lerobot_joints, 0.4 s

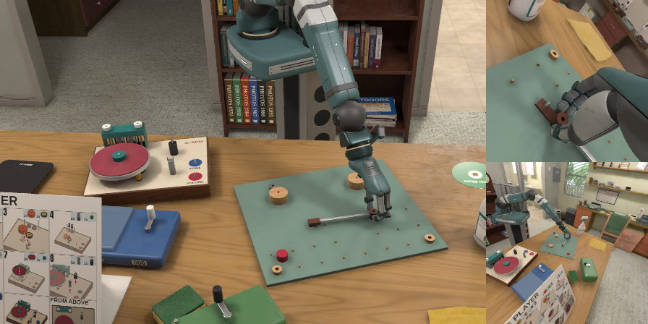R joints -89 63 73 7 0, 60 708 32, 0 0 -100, 2 100 0, 22, tips 15 29 125, 24 67 126, 7 65 125. Torso joints 624. Base. Camera 680 1598 924, -26 -78 -57, -93 36 -6
{"j1.pos": -88.8, "j2.pos": 63.1, "j3.pos": 72.5, "j4.pos": 7.5, "j5.pos": 0.1, "grip.pos": 23, "thumb_x.pos": 15.1, "thumb_y.pos": 28.7, "thumb_z.pos": 124.8, "index_x.pos": 24.3, "index_y.pos": 66.6, "index_z.pos": 125.7, "middle_x.pos": 6.7, "middle_y.pos": 64.7, "middle_z.pos": 125.4, "t1.pos": 623.7, "forward.pos": 0.0, "left.pos": 0.0, "turn_left.pos": 0.0}

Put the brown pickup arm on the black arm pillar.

{"j1.pos": -88.8, "j2.pos": 63.0, "j3.pos": 72.6, "j4.pos": 7.5, "j5.pos": 0.1, "grip.pos": 11, "thumb_x.pos": 15.2, "thumb_y.pos": 32.3, "thumb_z.pos": 124.9, "index_x.pos": 23.3, "index_y.pos": 57.0, "index_z.pos": 126.0, "middle_x.pos": 6.7, "middle_y.pos": 61.6, "middle_z.pos": 125.6, "t1.pos": 623.7, "forward.pos": 0.0, "left.pos": 0.0, "turn_left.pos": 0.0}
